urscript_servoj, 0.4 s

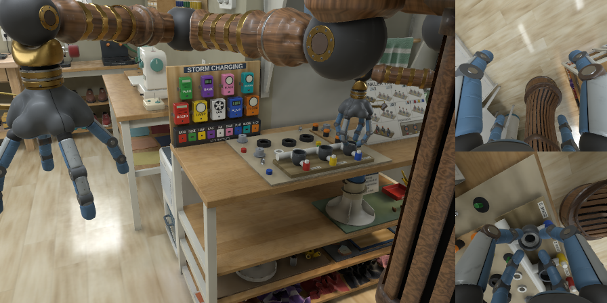R joints 101 66 -104 124 62 -93 -66, 433 -501 97, 0 0 -100, -3 100 0, 53, tips 0 -36 179, 36 0 179, 0 36 179, -36 0 179. L joints -5 88 84 123 -92 -96 61, 376 624 327, -1 0 -100, 100 -1 -1, 195, tips 0 110 179, 110 0 179, 0 -110 179, -110 0 179. Torso joints 376. Camera -231 768 639, 68 -60 -41, -66 -75 0
servoj([1.7678, 1.1470, -1.8176, 2.1714, 1.0819, -1.6185, -1.1534]) # right
rq_move(186) # right
set_thumb([0.000, -0.036, 0.179]) # right
set_index([0.036, 0.000, 0.179]) # right
set_middle([0.000, 0.036, 0.179]) # right
set_ring([-0.036, 0.000, 0.179]) # right
servoj([-0.0867, 1.5398, 1.4622, 2.1468, -1.6061, -1.6780, 1.0684]) # left
rq_move(0) # left
set_thumb([0.000, 0.110, 0.179]) # left
set_index([0.110, 0.000, 0.179]) # left
set_middle([0.000, -0.110, 0.179]) # left
set_ring([-0.110, 0.000, 0.179]) # left
set_torso([0.376])

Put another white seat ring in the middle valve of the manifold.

servoj([1.6725, 1.1519, -1.7629, 2.1525, 1.1138, -1.6475, -1.1308]) # right
rq_move(187) # right
servoj([-0.0871, 1.5394, 1.4626, 2.1455, -1.6059, -1.6779, 1.0701]) # left
